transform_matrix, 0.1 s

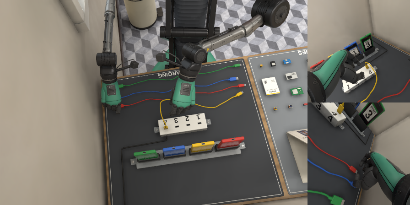R 424 -288 25, 4 -17 -98, 97 25 0, 15, tips 17 26 107, 17 68 107, 7 43 74, -10 40 66, -22 39 59. L 468 -47 149, 13 -30 -95, -99 -6 -12, 13, tips 15 -27 124, 15 -67 125, 7 -43 74, -10 -40 66, -21 -38 59. Base. Camera 771 2 1021, -34 -13 -93, -10 99 -10
right matrix: -0.246 0.968 0.042 0.424 0.954 0.249 -0.168 -0.288 -0.174 -0.001 -0.985 0.025; gripper: 0.015; thumb: 0.017 0.026 0.107; index: 0.017 0.068 0.107; middle: 0.007 0.043 0.074; ring: -0.010 0.040 0.066; little: -0.022 0.039 0.059
left matrix: 0.024 -0.991 0.129 0.468 -0.953 -0.061 -0.298 -0.047 0.303 -0.116 -0.946 0.149; gripper: 0.013; thumb: 0.015 -0.027 0.124; index: 0.015 -0.067 0.125; middle: 0.007 -0.043 0.074; ring: -0.010 -0.040 0.066; little: -0.021 -0.038 0.059
base: 0.000 0.000 0.000

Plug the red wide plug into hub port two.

right matrix: -0.245 0.968 0.044 0.426 0.953 0.249 -0.172 -0.289 -0.178 0.000 -0.984 0.006; thumb: 0.017 0.025 0.107; middle: 0.007 0.043 0.073; ring: -0.010 0.040 0.065; little: -0.021 0.039 0.059
left matrix: 0.024 -0.991 0.128 0.468 -0.953 -0.061 -0.298 -0.047 0.303 -0.115 -0.946 0.149; index: 0.015 -0.066 0.125; middle: 0.007 -0.044 0.074
